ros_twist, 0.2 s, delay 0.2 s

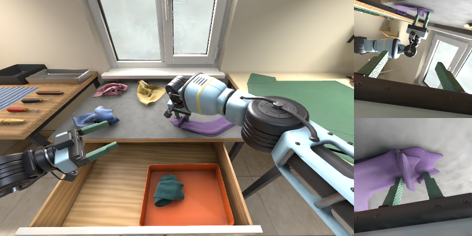R 698 -31 184, 22 -14 -97, 42 91 -3, 44. L 480 218 316, 59 -80 -6, 80 59 -2, 101. Base. Head 0 43. Camera 241 0 610, 73 0 -68, 0 -100 0

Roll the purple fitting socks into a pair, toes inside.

right_twist: {linear: {x: -0.007, y: -0.012, z: -0.003}, angular: {x: -0.04, y: 0.04, z: 0.00}}
right_gripper: {position: 0.034}
left_twist: {linear: {x: 0.000, y: 0.000, z: 0.000}, angular: {x: 0.00, y: 0.00, z: 0.00}}
left_gripper: {position: 0.101}
cmd_vel: {linear: {x: 0.000, y: 0.000}, angular: {z: 0.00}}
head: {pan: 0.00, tilt: 0.00}
